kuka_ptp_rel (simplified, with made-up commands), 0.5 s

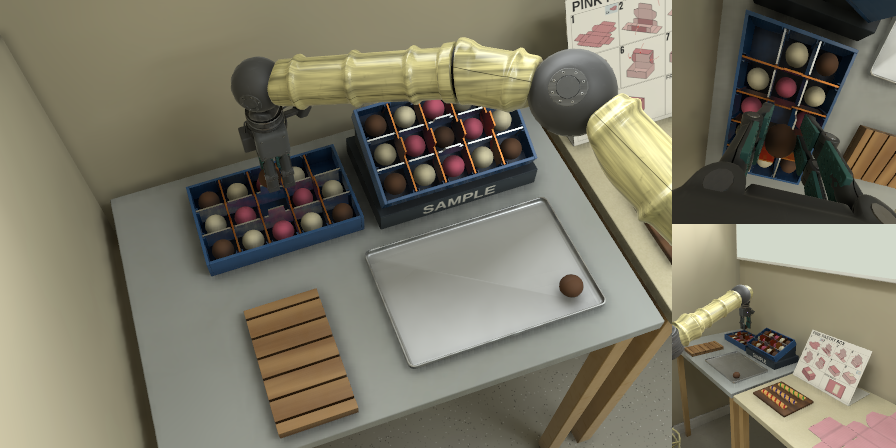R joints 107 12 52 53 -54 -75 148, 988 -87 1001, -1 0 -100, -88 47 1, 38. Torso joints 663. Base. Camera 289 387 2100, 41 -35 -84, -72 -69 -6

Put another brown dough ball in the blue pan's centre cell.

PTP_REL {A1 -3.29, A2 -0.88, A3 -0.73, A4 -1.52, A5 -0.63, A6 2.54, A7 -0.32}
GRIP(37.5)
